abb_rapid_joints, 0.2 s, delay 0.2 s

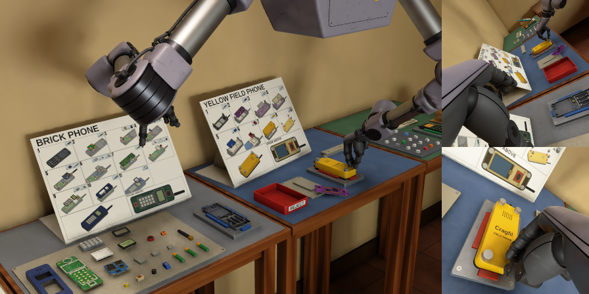R joints -43 14 95 -16 -18 40, 185 -368 57, 0 0 -100, 97 -23 0, 5, tips 15 35 124, 21 55 126, 5 56 125, -12 43 56, -28 40 51. L joints -18 53 125 90 -68 -58, 320 281 293, 0 -17 -98, -18 97 -17, 96, tips 15 12 123, 26 -105 124, 5 -106 125, -16 -106 122, -40 -102 103. Torso joints 736. Base. Camera -834 987 767, 73 -58 -36, -63 -78 -3
T_ROB_R: MoveAbsJ [-42.6,13.6,94.7,-16.4,-18.2,39.6], vmax, fine, tool0;
T_ROB_R: g_MoveTo 5.0;
T_ROB_R: Set_thumb [14.9,35.4,124.4];
T_ROB_R: Set_index [21.1,54.9,125.9];
T_ROB_R: Set_middle [5.0,55.9,124.7];
T_ROB_R: Set_ring [-11.8,42.6,55.7];
T_ROB_R: Set_little [-27.7,40.1,50.8];
T_ROB_L: MoveAbsJ [-17.7,53.2,124.9,89.6,-68.3,-58.2], vmax, fine, tool0;
T_ROB_L: g_MoveTo 96.0;
T_ROB_L: Set_thumb [15.0,12.0,123.1];
T_ROB_L: Set_index [25.9,-105.5,124.4];
T_ROB_L: Set_middle [5.0,-106.2,125.3];
T_ROB_L: Set_ring [-16.1,-106.3,121.7];
T_ROB_L: Set_little [-39.7,-102.0,103.2];
Set_torso [735.9];
Set_base [0.0,0.0,0.0];

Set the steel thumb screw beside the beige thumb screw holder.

T_ROB_R: MoveAbsJ [-42.8,24.0,101.2,37.0,-21.7,-22.8], vmax, fine, tool0;
T_ROB_R: g_MoveTo 0.0;
T_ROB_R: Set_thumb [16.1,49.9,119.5];
T_ROB_R: Set_index [20.2,46.2,122.9];
T_ROB_R: Set_middle [5.0,50.8,122.6];
T_ROB_R: Set_ring [-11.6,42.3,56.0];
T_ROB_R: Set_little [-27.3,39.4,51.2];
T_ROB_L: MoveAbsJ [-17.6,53.1,124.9,89.5,-68.4,-58.2], vmax, fine, tool0;
